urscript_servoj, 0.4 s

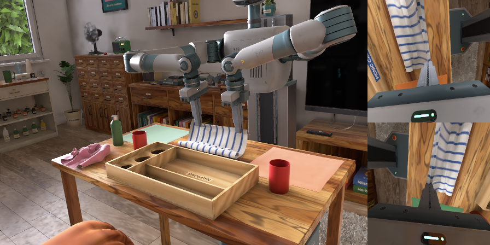R joints 89 27 -92 120 -83 89 3, 447 -101 86, -15 1 -99, 99 0 -15, 2. L joints 103 34 -111 124 101 -71 -6, 449 100 86, -15 0 -99, -99 0 15, 2. Torso joints 603. Base. Camera 1449 682 460, -73 -63 -28, -64 77 -6
servoj([1.5592, 0.4710, -1.6080, 2.0975, -1.4570, 1.5582, 0.0546]) # right
rq_move(251) # right
servoj([1.8038, 0.5994, -1.9358, 2.1594, 1.7569, -1.2474, -0.1012]) # left
rq_move(251) # left
set_torso([0.603])
set_base([0.000, 0.000, 0.0000])

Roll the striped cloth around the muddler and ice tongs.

servoj([1.5756, 0.4450, -1.6002, 1.8629, -1.3078, 1.6114, -0.1483]) # right
rq_move(249) # right
servoj([1.7769, 0.5683, -1.8920, 1.9204, 1.9449, -1.3621, -0.3285]) # left
rq_move(249) # left
set_base([0.000, 0.000, 0.0005])
